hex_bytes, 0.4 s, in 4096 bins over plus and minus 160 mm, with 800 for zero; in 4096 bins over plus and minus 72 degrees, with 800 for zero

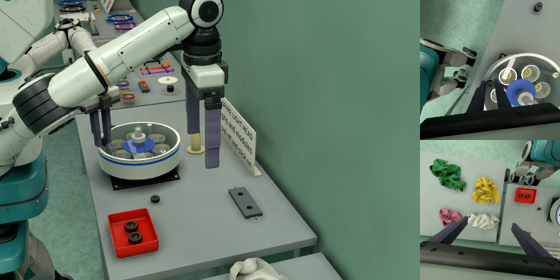R -15 462 855, 0 100 0, -27 0 96, 128. L -331 745 1396, 0 100 0, 66 0 75, 25. Camera 866, 0 47 88, 100 0 0

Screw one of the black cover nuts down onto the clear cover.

8008008008008008000008018058017FD7FD42BB08
